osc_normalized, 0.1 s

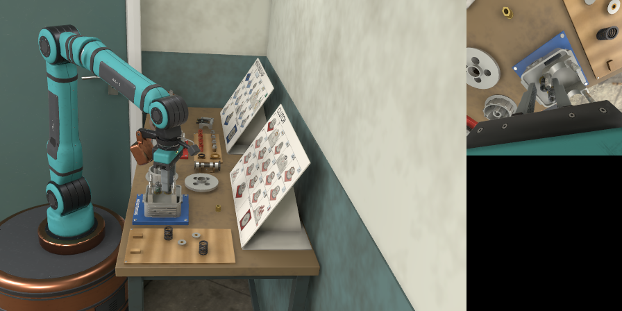R 397 -483 79, 0 0 -100, -47 -88 0, 33. Camera 265 -1710 776, 23 87 -44, 97 -22 7

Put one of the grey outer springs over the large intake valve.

[0.003, -0.009, 0.102, 0.000, 0.000, 0.000, 0.40]
